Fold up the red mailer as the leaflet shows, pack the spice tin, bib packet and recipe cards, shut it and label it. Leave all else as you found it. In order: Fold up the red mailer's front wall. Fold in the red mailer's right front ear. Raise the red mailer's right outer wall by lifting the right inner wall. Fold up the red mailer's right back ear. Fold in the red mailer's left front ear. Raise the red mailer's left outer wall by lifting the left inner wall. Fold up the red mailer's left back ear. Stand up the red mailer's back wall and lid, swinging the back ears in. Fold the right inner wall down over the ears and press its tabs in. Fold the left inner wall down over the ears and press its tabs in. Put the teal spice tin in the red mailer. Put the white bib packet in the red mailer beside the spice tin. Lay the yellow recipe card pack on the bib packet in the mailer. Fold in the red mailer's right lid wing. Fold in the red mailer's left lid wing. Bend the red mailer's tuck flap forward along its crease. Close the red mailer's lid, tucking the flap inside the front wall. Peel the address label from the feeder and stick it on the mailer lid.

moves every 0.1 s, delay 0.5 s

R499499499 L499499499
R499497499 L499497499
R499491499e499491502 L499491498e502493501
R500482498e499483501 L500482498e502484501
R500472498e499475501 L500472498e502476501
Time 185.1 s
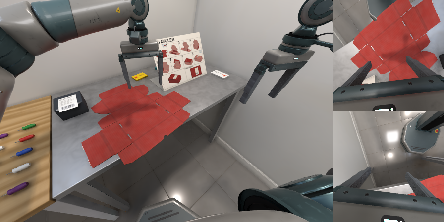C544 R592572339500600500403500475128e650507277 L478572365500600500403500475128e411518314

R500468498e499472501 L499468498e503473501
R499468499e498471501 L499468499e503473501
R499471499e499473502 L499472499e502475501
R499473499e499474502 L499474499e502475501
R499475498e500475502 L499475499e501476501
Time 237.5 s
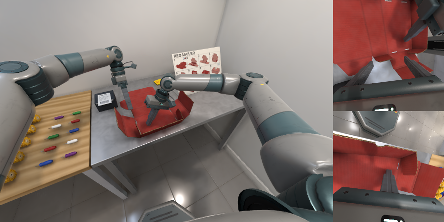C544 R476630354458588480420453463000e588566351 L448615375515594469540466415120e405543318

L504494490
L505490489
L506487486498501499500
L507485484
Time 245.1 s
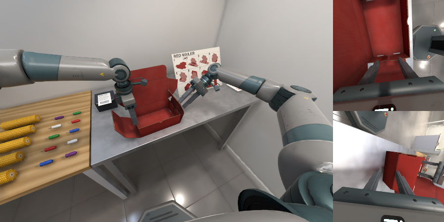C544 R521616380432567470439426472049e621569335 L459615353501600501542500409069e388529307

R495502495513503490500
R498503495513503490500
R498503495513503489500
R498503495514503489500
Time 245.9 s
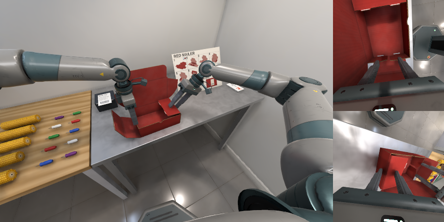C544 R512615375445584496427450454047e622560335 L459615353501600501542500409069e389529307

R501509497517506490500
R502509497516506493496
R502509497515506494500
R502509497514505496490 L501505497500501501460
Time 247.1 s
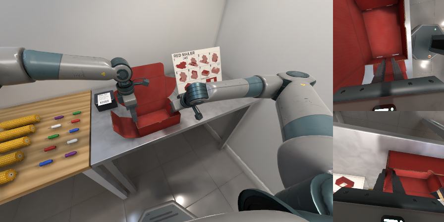C544 R514621372474580555409499457020e616561339 L464611351499600504538504408020e393524308

R500510498 L543495526501543503500
L544500535502543502500
L543506543502542501500
L542509547503542501500
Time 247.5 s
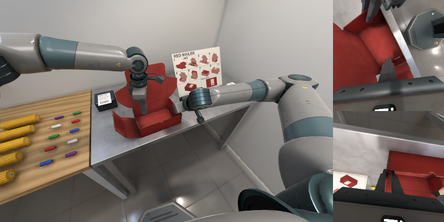C544 R516621373474578556409499458016e618561338 L478605355497600506493506400000e407523314

L540510549504541501500
L538510547504539501500
L526514533503527500500
R498505497499499499496 L513518517502514500500
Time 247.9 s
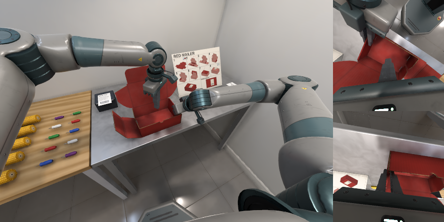C544 R516622374474578557409500458012e618562338 L494604366497600509445506417000e423528321

L502518504
L498515499
hold
hold
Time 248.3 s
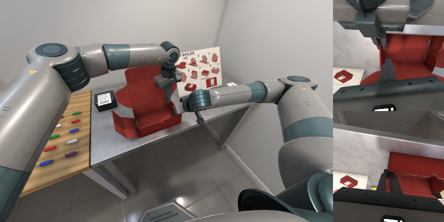C544 R516622373474578557409500458011e618562338 L508607382501599511413506452000e440536324

L499504499500500500500
R499503498499500499496
hold
hold
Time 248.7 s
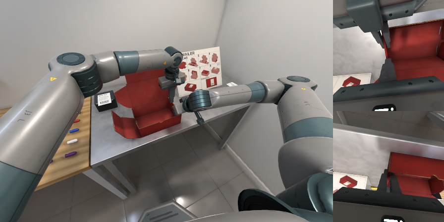C544 R516623373474578557409500458009e618562338 L510613384502599513409507458000e440539325

R498503498
hold
hold
L498510499
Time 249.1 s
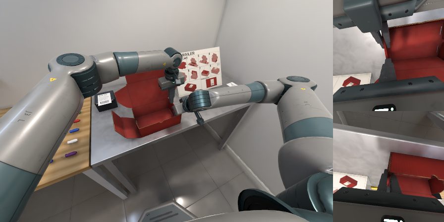C544 R516623373474578557409501458008e617562338 L510613385502599513409507458000e440540325

R499503498 L498516499
R501504499 L497521499
R503505500499500500510 L497525498
R503505501499500500505 L497526498
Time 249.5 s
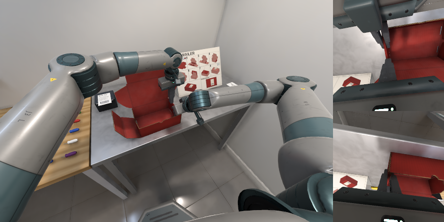C544 R516623373474578557409501458008e617562338 L510613385502599513409507458000e440540325

hold
hold
hold
hold
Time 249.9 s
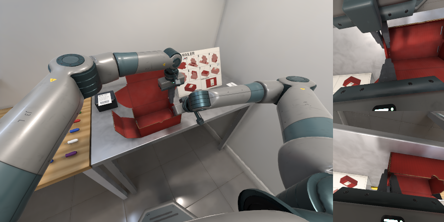C544 R516623374474578557409501458009e618563339 L510614385503599513409509459000e440541326

hold
hold
R499500500499500500504
hold
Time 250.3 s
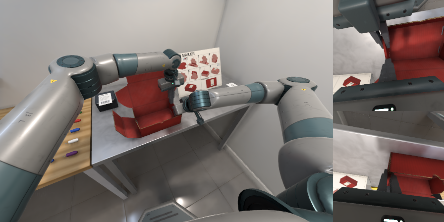C544 R517624374474578557409501458014e619563339 L510614386504599514410509459000e440541326

R498499500
hold
hold
hold
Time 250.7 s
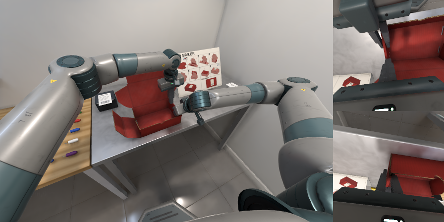C544 R517624374474578556409500458016e619563339 L510614386504599513409509458000e440541326

hold
hold
hold
hold
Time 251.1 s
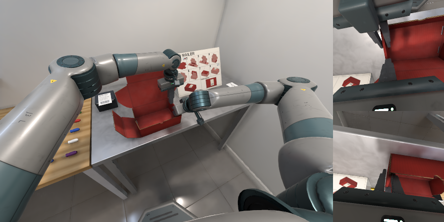C544 R517624374474579556409500458018e618563339 L509614386504599513409509458000e440541326

R499501501
hold
hold
R500501501
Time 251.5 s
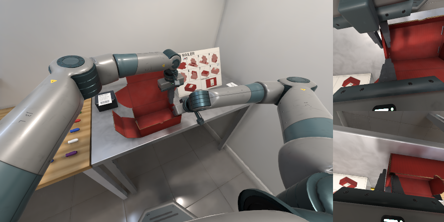C544 R517624374474579556409500458018e618563339 L509614386504599513409509458000e440541326

hold
hold
hold
R499500501500500500490 L498499499e503495499
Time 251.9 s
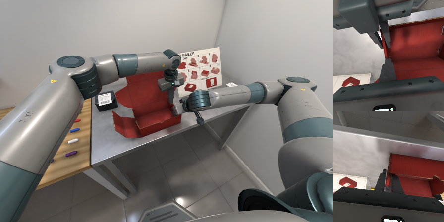C544 R516624374474579556409500458018e618563339 L509614385504599513409509458000e440541326

L495479497
R499500500 L481470488500500499500
L465467476501500496500
L451473466500500493500
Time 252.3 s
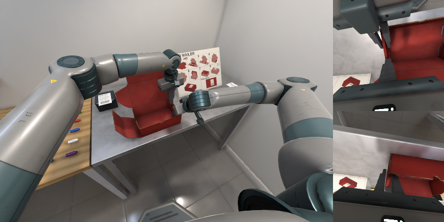C544 R517624374474579556409500458018e618563339 L509614385504599513409509458000e440541326

R498498497 L447479464500501493500
R499500499500500500497 L447483466499501492500
L449486466500501492510
L449490466500500491508e427502470
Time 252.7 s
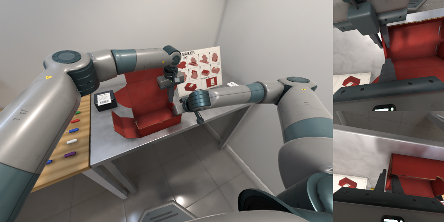C545 R516624373474579556409499458018e617563336 L506608382503599512409508458000e431534322

R500499499501500500504 L448492465501500490503
L447494465502500490500
L447496465502500489505
L447496466502500489500
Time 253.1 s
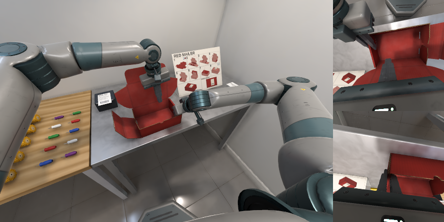C544 R517624373474579556409500458009e619563337 L489601371512598513410517459000e405532316

L447496467502500489503
L447498467502501488500e440521441
L448501468503501487500
L449506470506501484500
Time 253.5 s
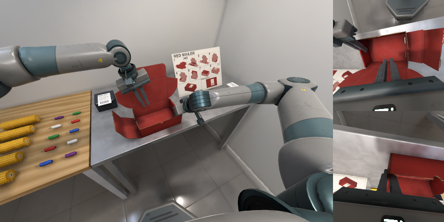C544 R517624373474579556409500458009e619563337 L471599360524596516413528460016e380534303

R500499499500500499500 L450512473508500481500
L455522477509500480500
L462532481509500480500
L475544487508500484500e483538449
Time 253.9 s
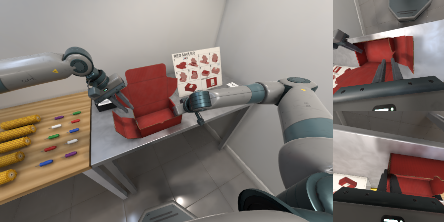C544 R517624373474579556409500458009e619563337 L453598349537591518417541462019e358541282

L489553494506500488500e492534469
L508553503504500492500e502530497
L521547509502500495500e507527514
L521530509e508517519
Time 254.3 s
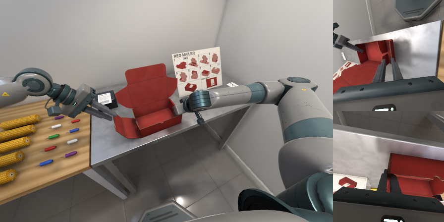C544 R517624374474579556409500458009e619563337 L437603341556579526429562467019e343556256

hold
hold
L501499499
hold
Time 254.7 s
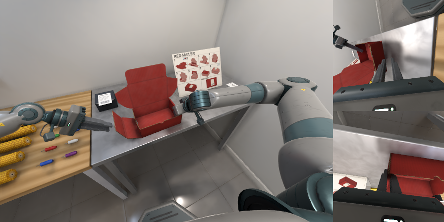C544 R517624374474579556409500458009e619563338 L434621339567568531439574471019e341567250

R500500499
hold
R501500498 L501500500
hold
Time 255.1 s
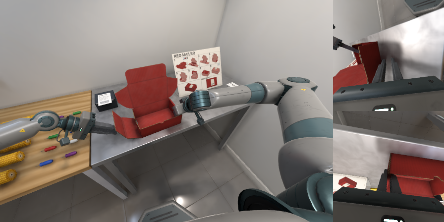C544 R517624374474579556409500458009e619563337 L438626341568567531440575472019e342569252

hold
L501499500
hold
hold
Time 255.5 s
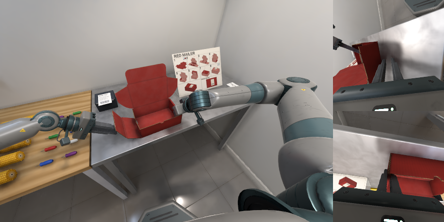C544 R517625374474579556409500458009e619563337 L438626341568567531440574472019e342569252

L501499499
L504497500
L510495501
R501499499 L515491503501500499526
L517488505502500497500
L521484507502500497515
L527481511
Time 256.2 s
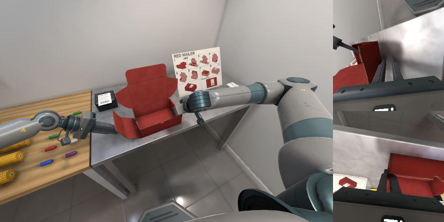C544 R517625373474579556409500458009e619563337 L438626342567567531440574472019e343569253

L533480514500500500500
L538482517499500502500
L536486515500500506497e520485543
L531490512502500510500e520479541
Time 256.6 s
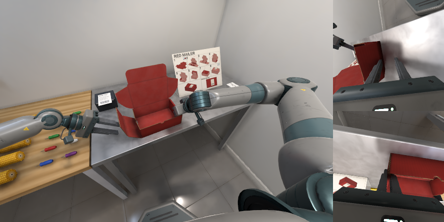C544 R517625373474579556409500458009e619563337 L443623343569565532441576473052e344569256

Re500497501 L525492508504500513497
L522494507505499515500
L519496505505499516500
L515499503503498516500
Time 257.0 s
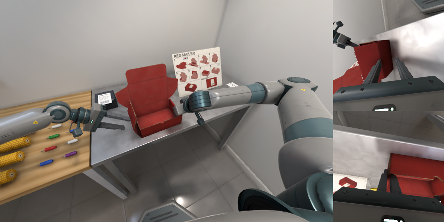C544 R517625373474579556409500458009e619563337 L454617348568565532441576472052e349566268

L509501501502497517500
L506502499501496517500
L504502498501496518497
L504502497500497518497
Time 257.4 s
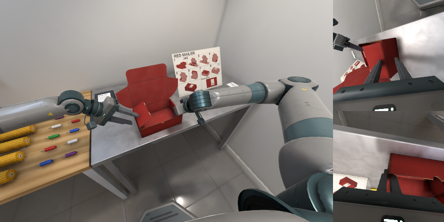C544 R517625373474579556409501458009e619562337 L462615352558574535430567475048e355558280

L503504497500496519500
L502506497501495520500
L501508496502494521497
L501509496502493522500
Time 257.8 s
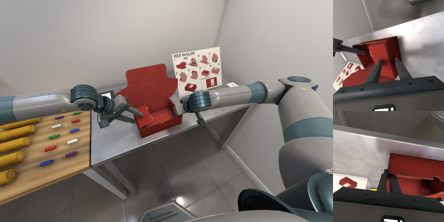C544 R517625373474579556409501458009e619562337 L466615352541582539419553474047e363551290

L501510496503493521497
L500510496504494519500
L500510495505494516494
L499510495505495514500
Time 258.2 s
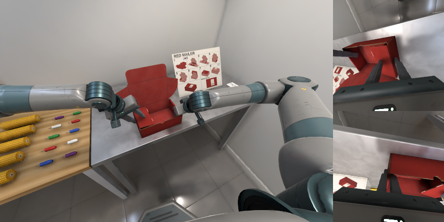C544 R517625373474579556409501458009e619562337 L467616352520589542411534470043e375544301

R498499498500500501531 L500510494507495513494
L498510494509496512500e537502517
R499487499 L497507493509497509490
R500465499 L492500492506498506490
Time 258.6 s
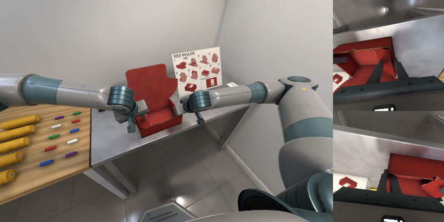C544 R517625373474579556409501458009e618562337 L466619351494588546408513464036e390540311

R497445498500501499500 L491497493502499502490
R492436497499500499500e492462506 L492497495500500501490e495499497
R480446493494500497482e476461514 L496501497
R463466488486500493500e451463526 L498507498
